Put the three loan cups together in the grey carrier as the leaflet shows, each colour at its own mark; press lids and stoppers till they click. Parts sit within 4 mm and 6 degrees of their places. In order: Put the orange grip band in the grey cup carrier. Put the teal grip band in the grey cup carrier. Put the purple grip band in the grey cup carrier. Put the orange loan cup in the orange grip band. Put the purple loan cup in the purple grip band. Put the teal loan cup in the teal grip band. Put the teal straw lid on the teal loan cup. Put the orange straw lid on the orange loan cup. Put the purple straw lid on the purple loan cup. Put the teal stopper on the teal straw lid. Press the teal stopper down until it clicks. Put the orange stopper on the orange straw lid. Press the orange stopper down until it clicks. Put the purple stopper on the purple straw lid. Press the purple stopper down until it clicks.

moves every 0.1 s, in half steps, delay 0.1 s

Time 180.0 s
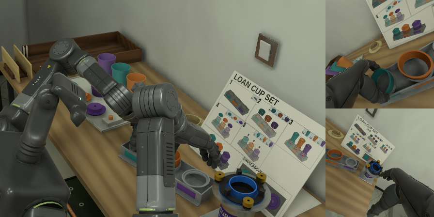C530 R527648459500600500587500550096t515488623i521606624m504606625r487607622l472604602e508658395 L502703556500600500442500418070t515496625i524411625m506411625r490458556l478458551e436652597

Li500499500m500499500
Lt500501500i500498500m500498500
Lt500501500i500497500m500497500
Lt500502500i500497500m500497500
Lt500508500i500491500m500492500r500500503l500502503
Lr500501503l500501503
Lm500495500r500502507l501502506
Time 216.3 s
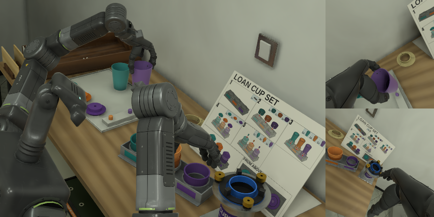C530 R527648459500600500587500550096t515488623i521606624m504606625r487607622l472604602e508658395 L496666615500600500424500435066t515493624i524412626m506412625r490458556l478459551e412659610

L551498395500512500500e553478471
L549498397500512500500e556478467
L551496397500510500500
L551496399498510500500
L551496399498510500500
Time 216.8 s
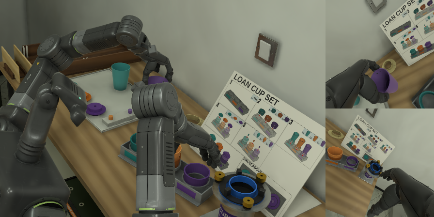C530 R527648459500600500587500550096t515488623i521606624m504606625r487607622l472604602e508658395 L511666585500600501418500443066t515493624i524412626m506412625r490458556l478459551e426652602

L549496399500510498500e559478447
L547496401500508498500
L541494410500508498500
L540496418500508500500
L538498424500506500500
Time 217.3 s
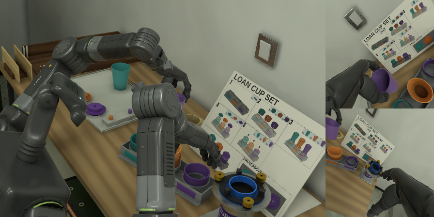C530 R527648459500600500587500550096t515488623i521606624m504606625r487607622l472604602e508658395 L524666560500600500413500450066t515493624i524412626m506412625r490458556l478459551e442647588

L536500426500506498500
L534500428500506498500e537494444
L532500430500506498500e535494442
L533502432e535498440
L533508432498504500500e537504442
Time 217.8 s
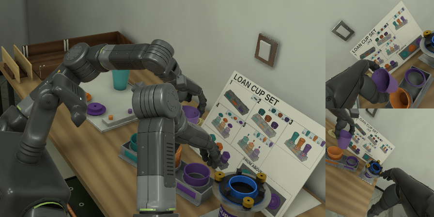C530 R527648459500600500587500550096t515488623i521606624m504606625r487607622l472604602e508658395 L534666540500600500411500455066t515493624i524412626m506412625r490458556l478459551e452646574

L531512434500504500500e535508442
L527520441500504498500e530510452
L524530451
L516530465500502498500
L505526480500502500500
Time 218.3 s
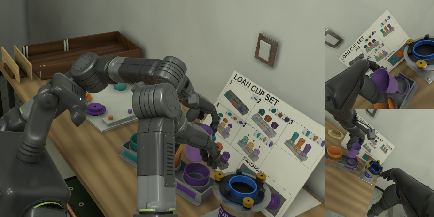C530 R527648459500600500587500550096t515488623i521606624m504606625r487607622l472604602e508658395 L542671524500600500409500458066t515493624i524412626m506412625r490458556l478459551e460647561

L499518490
L498510496
hold
hold
hold
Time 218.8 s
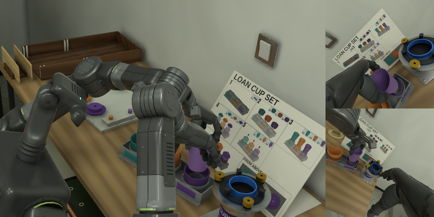C530 R527648459500600500587500550096t515488623i521606624m504606625r487607622l472604602e508658395 L543676521500600500409500458066t515493624i524412626m506412625r490458556l478459551e462649560

hold
hold
L496498502
L496498504
L496498504
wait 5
L496506498
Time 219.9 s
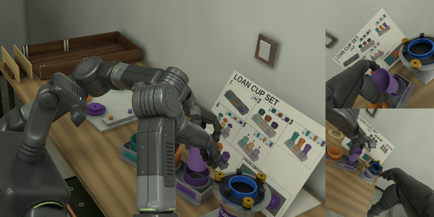C530 R527648459500600500587500550096t515488623i521606624m504606625r487607622l472604602e508658395 L543676522500600500409500458066t515493624i524412626m506412625r490458556l478459551e462650561

L498518498
L498524498
L498524500
L496524500
L496524500
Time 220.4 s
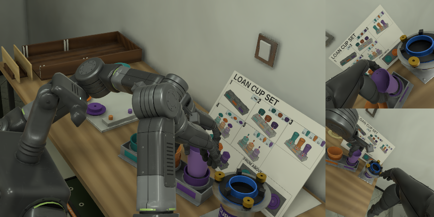C530 R527648459500600500587500550096t515488623i521606624m504606625r487607622l472604602e508658395 L543681521500600500409500458066t515493624i524412626m506412625r490458556l478459551e462651562

L496524500
L498524502e502508506
L498524502e502508506
L496522500e502508506
L496524500e504510506
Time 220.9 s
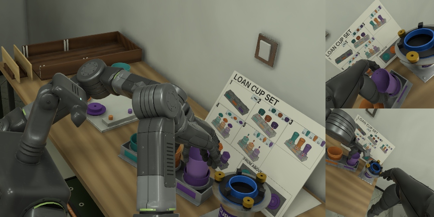C530 R527648459500600500587500550096t515488623i521606624m504606625r487607622l472604602e508658395 L543687521500600500409500458066t515493624i524412626m506412625r490458556l478459551e463653564

L498524500
L498524500
L496524500
L496520502
L498516502
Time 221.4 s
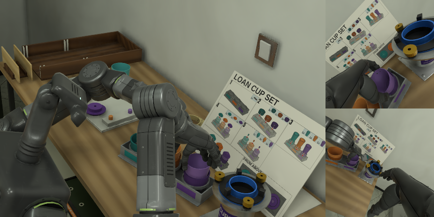C530 R527648459500600500587500550096t515488623i521606624m504606625r487607622l472604602e508658395 L543695521500600500409500458066t515493624i524412626m506412625r490458556l478459551e464656566

L498508500
hold
hold
L496498500t501493500i499504500m500504500
L496496500t500501500i500501500m500501500
Li500499500m500499500
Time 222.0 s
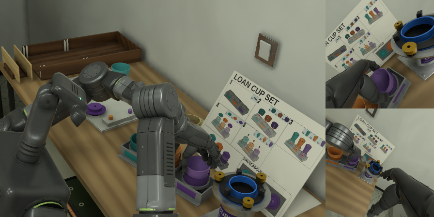C530 R527648459500600500587500550096t515488623i521606624m504606625r487607622l472604602e508658395 L543696521500600500409500458066t516493624i523412625m506412625r490458556l478459551e464657567

L498496500t500501500i500498500m500498500
L498494500t500501500i500498500m500498500
L496490500t500503500i500497500m500497500
L496476502t500509500i500492500m500492500r500500503l500500502
L496458504t500510500i500491500m500491500r500501504l500501503
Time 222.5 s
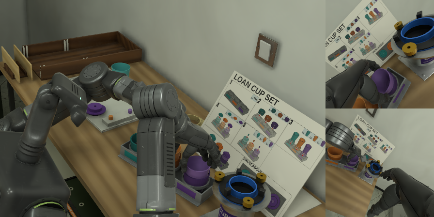C530 R527648459500600500587500550096t515488623i521606624m504606625r487607622l472604602e508658395 L543696521500600500409500458072t516496624i523409625m506409625r490458556l478459551e464657567

L493448514i500494500r500503504l501502506
L483448527r500501505
L473456551r500500504l500500503e472482533
L464462572r500499503l500500502e461484552
L456466588r500500502l500500502e453490566
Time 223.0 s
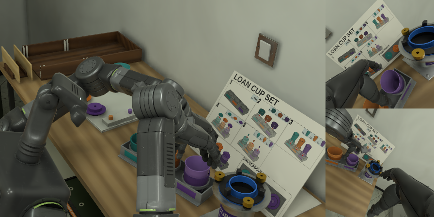C530 R527648459500600500587500550096t515488623i521606624m504606625r487607622l472604602e508658395 L541685526500600500409500458091t515506624i524400626m506401625r490460563l479460557e460653569

L451470599r500500502e448498575
L449474601e444504575
L449480605e440510573
L449482607e435512569
L447484605e435514563
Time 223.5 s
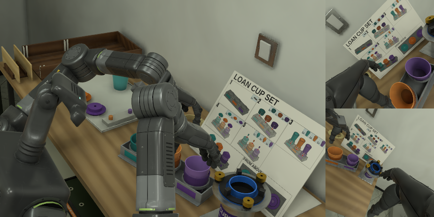C530 R527648459500600500587500550096t515488623i521606624m504606625r487607622l472604602e508658395 L529678551500600500409500458091t515506624i524400626m506401625r490460566l478460559e446652588

L445486605e437518559
L445488607e437522555
L447492607e436524549
L447494607e436526545
L449494607500500500500e438526539
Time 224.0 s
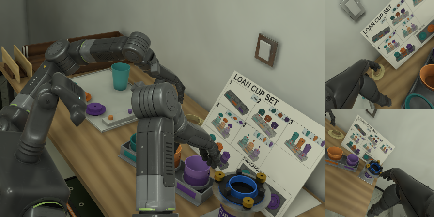C530 R527648459500600500587500550096t515488623i521606624m504606625r487607622l472604602e508658395 L518676576500600500409500458091t515506624i524400626m506401625r490460566l478460559e429657604

L447494609e440526535
L447498607e444530531
L447498607e445530527
L447502607e451528523
L447502607e453526518
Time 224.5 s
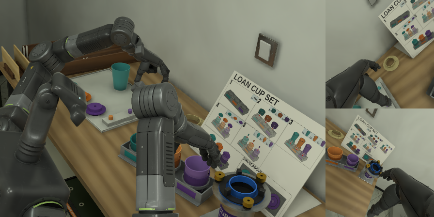C530 R527648459500600500587500550096t515488623i521606624m504606625r487607622l472604602e508658395 L504675606500600500409500459091t515506624i524400626m506401625r490460566l478460559e414664613

L447504605e457522514
L447508605
L449508605
L447510605
L449512603
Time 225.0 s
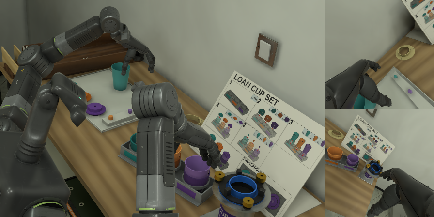C530 R527648460500600500587500550096t515488623i521606624m504606625r487607622l472604602e508658395 L491677634500600500409500459091t515506624i524400626m506401625r490460566l478460559e403670617

L449516603e486510505
L451518599
L455518590
L464518574
L471516560
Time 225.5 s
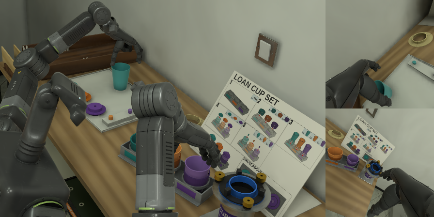C530 R527648460500600500587500550096t515488623i521606624m504606625r487607622l472604602e508658395 L479682660500600500409500459091t515506624i524400626m506401625r490460566l478460559e400673618

L478512541
L485506527
L491502512
L496500504
L498498500
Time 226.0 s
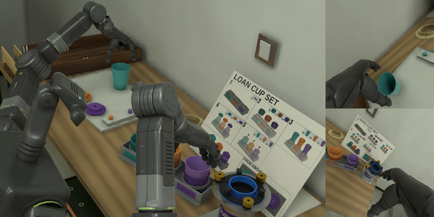C530 R527648460500600500587500550096t515488623i521606624m504606625r487607622l472604602e508658395 L475685670500600500409500458091t515506624i524400626m506401625r490460566l478460559e401675618

hold
hold
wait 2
L500498496
L502498494
hold
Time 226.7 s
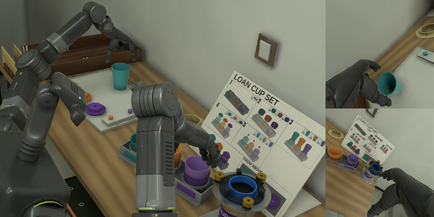C530 R527648460500600500587500550096t515488623i521606624m504606625r487607622l472604602e508658395 L475685671500600500409500458091t515506624i524400626m506401625r490460566l478460559e401675618

hold
L498496498
hold
L498498498
L500510500
L502526500
L500536500
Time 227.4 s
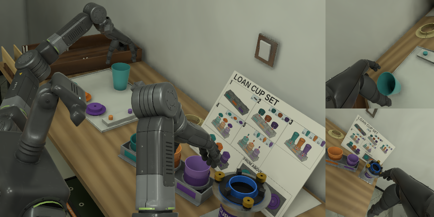C530 R527648460500600500587500550096t515488623i521606624m504606625r487607622l472604602e508658395 L475687670500600500409500459091t515506624i524400626m506401625r490460566l478460559e401675618

L498540500
L498534498e484514505
L498524498e488508503
L500510498e494502500
hold
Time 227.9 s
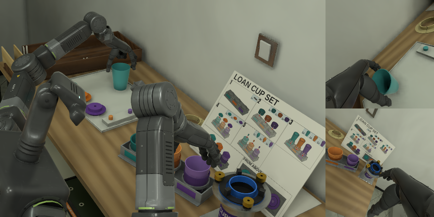C530 R527648460500600500587500550096t515488623i521606624m504606625r487607622l472604602e508658395 L475695671500600500409500459091t515506624i524400626m506401625r490460566l478460559e397679619

hold
hold
Lt500497500i500502500m500503500
Lt500491500i500507500m500508500
Lt499488500i500511500m500512500
Lt499489500i500511500m500511500
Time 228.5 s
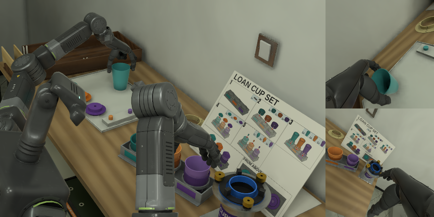C530 R527648460500600500587500550096t515488623i521606624m504606625r487607622l472604602e508658395 L475696671500600500409500458084t516502624i523404626m506404625r490460566l478460559e397680620

Lt500495500i500504500m500505500
Lt500499500i500499500m500501500
Lt500493500i500501500m500502500r500500499
Lt500487500i500505500m500505500r500500497l500500498
L498496496t501484500i500507500m500507499l501500497
L498480496m500508499r500500497
L500462494t501485499i499507500m500509499r500500497l501499498
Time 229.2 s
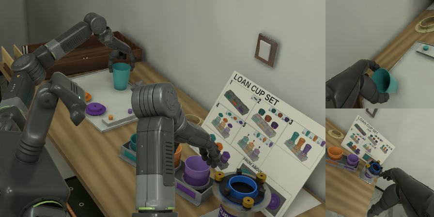C530 R527648460500600500587500550096t515488623i521606624m504606625r487607622l472604602e508658395 L475696671500600500409500458067t515493624i524411626m506412625r490460563l479460558e396680620

L505450482l501500498
L508448466r500500497l500500498
L511448445
L514450427r500499497l500500498
L520454413
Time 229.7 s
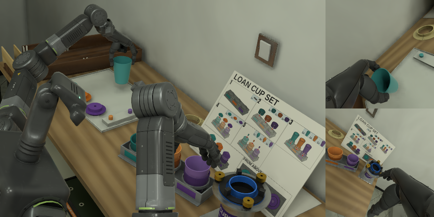C530 R527648460500600500587500550096t515488623i521606624m504606625r487607622l472604602e508658395 L476686666500600500409500458067t515493624i524412626m506412625r490460560l479460555e398675619

L523458401r500499498l500499498e496482494
L525464395e498480494
L525470395e502482494
L525474395r499499499l500499499
L525480393
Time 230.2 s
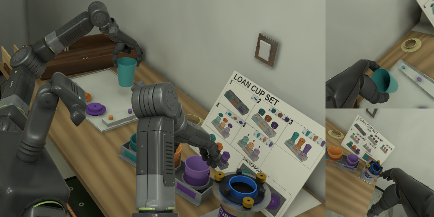C530 R527648460500600500587500550096t515488623i521606624m504606625r487607622l472604602e508658395 L482676640500600501409501458067t515493624i524412626m506412625r490459557l478459552e397671617

L524480391
L525484393
L524486391e525474489
L525492393e529470486
L525494395e533472486
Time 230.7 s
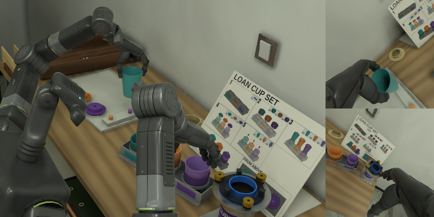C530 R527648460500600500587500550096t515488623i521606624m504606625r487607622l472604602e508658395 L489672612500600500409500458067t515493624i524412626m506412625r490458556l478458551e402667615

L524496391e541472484
L524500391e545470480
L525502395e547470478
L523502401e547472476
L517504409e545474476
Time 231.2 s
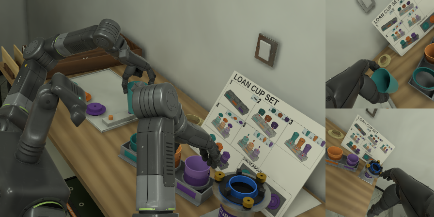C530 R527648459500600500587500550096t515488623i521606624m504606625r487607622l472604602e508658395 L495672585500600500409500458067t515493624i524412626m506412625r490458556l478458551e412659611

L516508421e541478476
L514508427
L513510435
L511508443
L508506458
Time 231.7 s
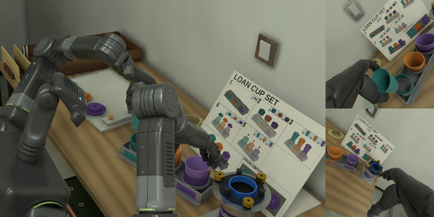C530 R527648459500600500587500550096t515488623i521606624m504606625r487607622l472604602e508658395 L499674566500600500409500458067t515493624i524412626m506412625r490458556l478458551e422653604

L505504472
L501502486
L500500494
L498498498
hold
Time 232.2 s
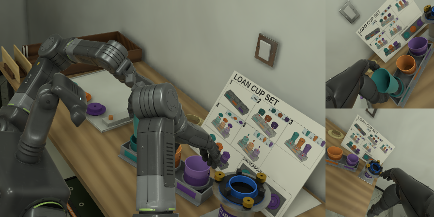C530 R527648459500600500587500550096t515488623i521606624m504606625r487607622l472604602e508658395 L502676557500600500409500458067t515493624i524412626m506412625r490458556l478458551e426651602

hold
L498498500
Lt499485499i499507500r500499499
L496500502
L496500504
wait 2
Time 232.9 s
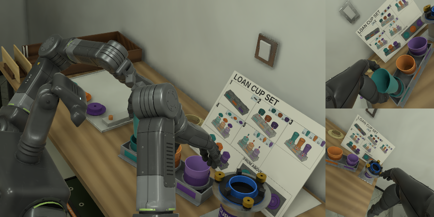C530 R527648459500600500587500550096t515488623i521606624m504606625r487607622l472604602e508658395 L501676557500600500409500458066t514493624i524412625m506412625r490457556l478458551e426652602

hold
Lt502485499
hold
hold
L496508498
L496520498
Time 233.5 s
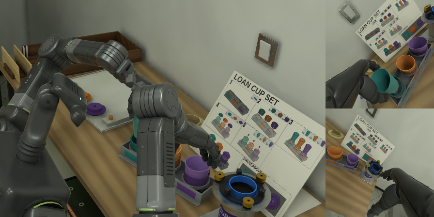C530 R527648459500600500587500550096t515488623i521606624m504606625r487607622l472604602e508658395 L502676557500600500409500458066t515493624i524412625m506412625r490457556l478458551e426652602

L498528498
L498528500
L498526500e496506506
L496526502
L496526500
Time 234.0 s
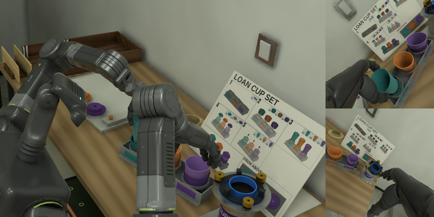C530 R527648459500600500587500550096t515488623i521606624m504606625r487607622l472604602e508658395 L502683557500600500409500458066t515493624i524412625m506412625r490457556l478458551e426654603

L496528500
L498528500
L498528500
L498528500
L498528500
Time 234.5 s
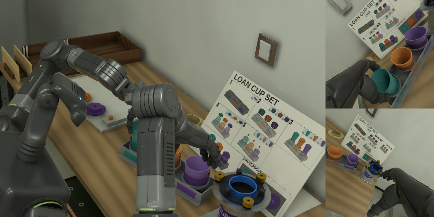C530 R527648459500600500587500550096t515488623i521606624m504606625r487607622l472604602e508658395 L501690557500600500409500459066t515493624i524412625m506412625r490457556l478458551e427657605

L496524502
L496518502
L498508500
L498502500
hold
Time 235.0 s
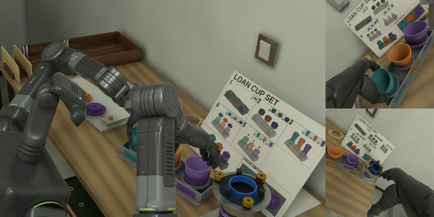C530 R527648459500600500587500550096t515488623i521606624m504606625r487607622l472604602e508658395 L501696557500600500409500458066t515493624i524412625m506412625r490457556l478458551e427659606

hold
L498498500t500492500i500504500m500504500
L498496500t500499500i500500501m500500501
Lt500501500i500499500m500499500
Lt500501500i500499500m500499500
L496496500t500502500i500498500m500498500
L496490500t500503500i500497500m500497500
L498476500t500509500i500492500m500492500r500501504l501502502
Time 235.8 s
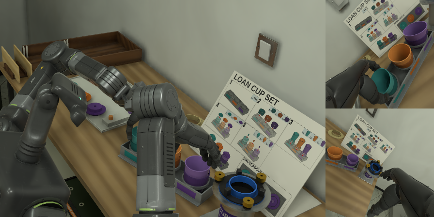C530 R527648459500600500587500550096t515488623i521606624m504606625r487607622l472604602e508658395 L502696557500600500409500458070t515495624i524410626m506410626r490457556l478458551e427659606

L496460502t500510500i500491500m500491500r500501503l500501503
L489456513i500495499r500502506l501502505
L477462525r500501504e470490506
L468474542l500500502
L459486550i500499500r500500502l500500502
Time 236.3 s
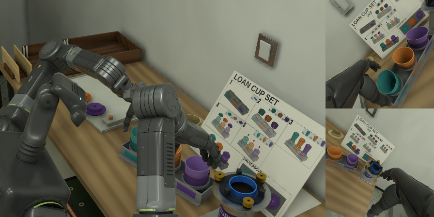C530 R527648459500600500587500550096t515488623i521606624m504606625r487607622l472604602e508658395 L500689558500600500409500459091t515506624i524401625m506401626r490459561l478460555e424657606

L451492561r500500502
L445496569r500500502l501501502
L438500577r500500502l501500502
L432504584e409542527
L428506588r500500501e403544521
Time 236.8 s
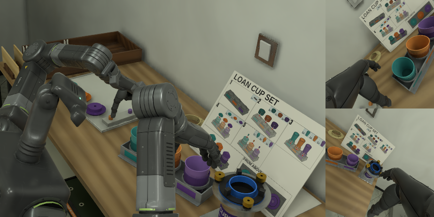C530 R527648459500600500587500550096t515488623i521606624m504606625r487607622l472604602e508658395 L489686573500600500409500458092t515507624i524400625m506400626r490459564l479461559e408664614

L428506588
L428508590
L428510590
L430508590
L430508588
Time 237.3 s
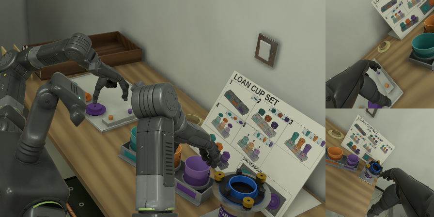C530 R527648459500600500587500550096t515488623i521606624m504606625r487607622l472604602e508658395 L470689599500600500409500459092t515507624i524400625m506400626r490459566l479461560e384677618

L428510588
L428510588
L428510590
L430510588
L430512588
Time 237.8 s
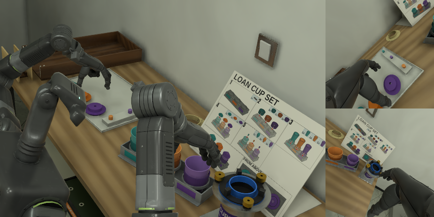C530 R527648460500600500587500550096t515488623i521606624m504606625r487607622l472604602e508658395 L452692622500600500409500459092t515507624i524400625m506400626r490459566l479461560e367689615

L430512588
L430512588
L432514584
L436516579
L442518573
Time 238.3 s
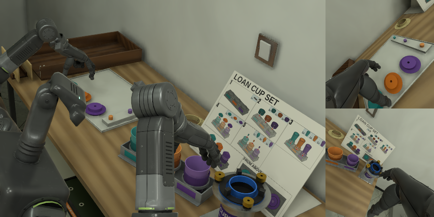C530 R527648460500600500587500550096t515488623i521606624m504606625r487607622l472604602e508658395 L435696645500600500409500459092t515507624i524400625m506400626r490459566l479461560e357695611

L449518563
L460514548e496508498
L472510533e498506500
L481508521e500504500
L489502511e498500500
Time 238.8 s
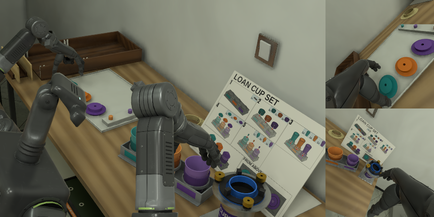C530 R527648460500600500587500550096t515488623i521606624m504606625r487607622l472604602e508658395 L424700660500600500409500459092t515507624i524400625m506400626r490459566l479461560e355697609

L494500502e500500500
Le500500502
L500498498
hold
L500496498
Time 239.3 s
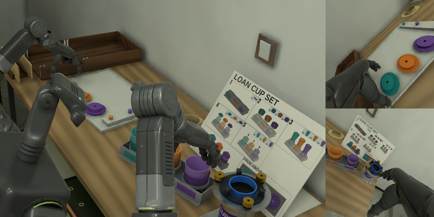C530 R527648460500600500587500550096t515488623i521606624m504606625r487607622l472604602e508658395 L422701662500600500409500458092t515507624i524400625m506400626r490459566l479461560e355697609

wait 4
L500496496
L500494494
hold
hold
L500498498
hold
L502506498t500493500i500506500m500505499
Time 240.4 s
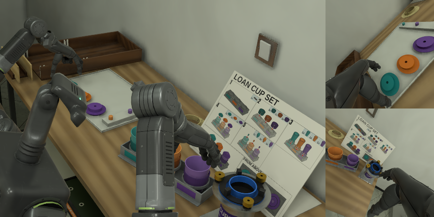C530 R527648460500600500587500550096t515488623i521606624m504606625r487607622l472604602e508658395 L422701662500600500409500458092t515507624i524400625m506400626r490459566l479461560e355697609

L506518500t500488500i500512500m500510499
L506530500t500488500i500512500m500512500
L504538498t500496500i500502500m500502500
L500536498t500491500i499504500m500505500r500500498l500500498
L498528498t500498500i500501500m500501500r500501501l500501500
